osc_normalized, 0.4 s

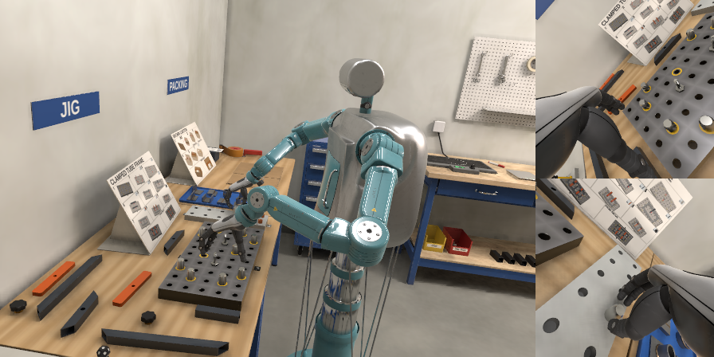R 435 -334 60, 0 0 -100, 99 -17 0, 33, tips 15 23 124, 24 71 125, 6 71 125. L 462 300 168, 0 0 -100, -94 34 0, 96, tips 15 12 123, 21 -106 124, 4 -106 125. Base. Camera 442 1331 733, -8 -95 -30, -99 5 10

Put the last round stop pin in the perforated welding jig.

[0.002, -0.007, -0.064, 0.000, 0.000, 0.000, 0.33, 0.000, 0.009, 0.000, 0.000, -0.010, 0.000, 0.000, -0.010, 0.000, 0.000, 0.000, 0.000, 0.000, 0.000, 0.000, -1.00, 0.000, 0.000, 0.000, 0.000, 0.000, 0.000, 0.000, 0.000, 0.000, 0.000, 0.000, 0.000]
